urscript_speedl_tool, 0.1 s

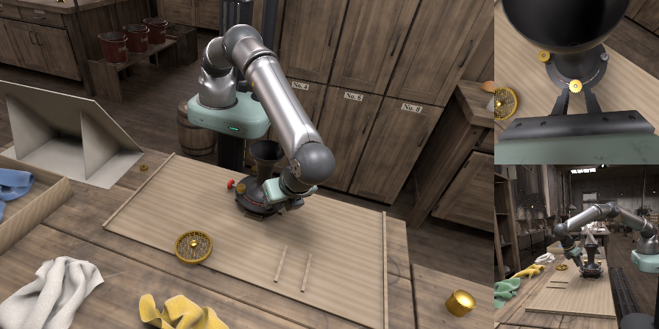R 102 518 506, -16 89 42, 93 0 36, 29. Camera 610, 4 62 78, 100 -6 0

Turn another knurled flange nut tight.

speedl(in_tool([0.121, -0.001, 0.061, 0.00, 0.00, 0.00]), a=5)
rq_move(187)
